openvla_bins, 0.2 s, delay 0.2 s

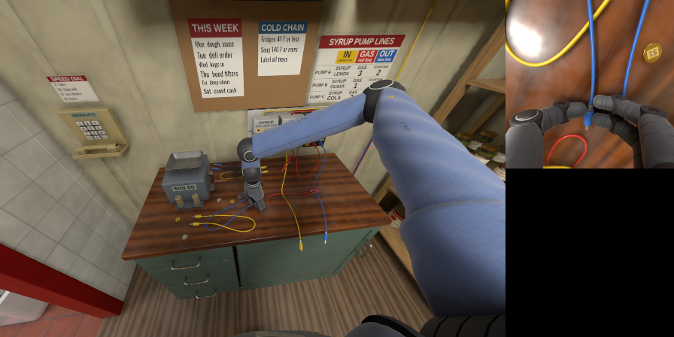R 14 180 864, 7 65 75, -56 -60 57, 9, tips 0 -17 159, 15 14 160, -15 15 160. Base. Camera 1606, 0 -76 -65

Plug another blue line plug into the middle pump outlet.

128 128 128 128 128 128 15 128 128 128 128 126 128 128 128 128 128 128 128
